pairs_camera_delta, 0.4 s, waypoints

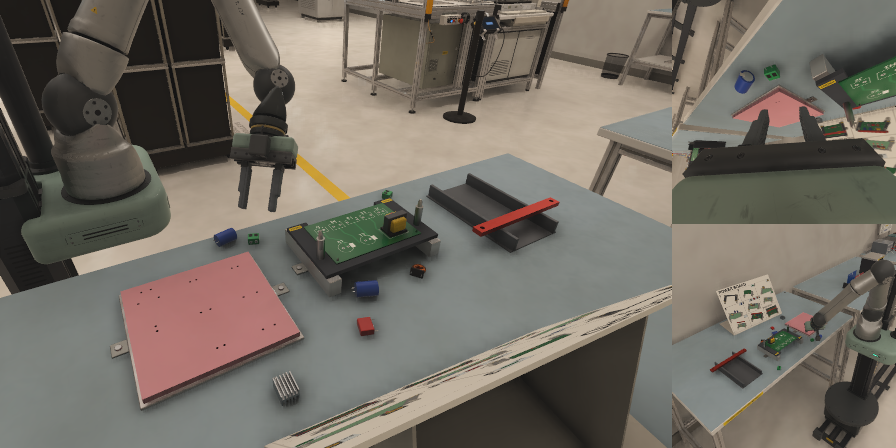R -140 -37 708, -12 99 -12, 99 10 -11, 43. Base. Camera 460, 2 -83 -56

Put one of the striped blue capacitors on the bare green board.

position x=-52 y=+16 z=+16 rotation rx=-9.1 ry=+21.3 rz=+18.8 | base forward=+0 left=+0 turn_left=+0.0
